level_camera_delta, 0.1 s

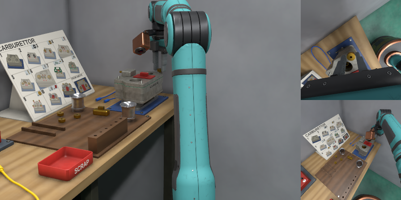R 37 411 1753, 0 100 0, 73 0 -68, 30. Camera 539, 0 30 95, 100 0 0

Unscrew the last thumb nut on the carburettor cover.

R501500500500560500507
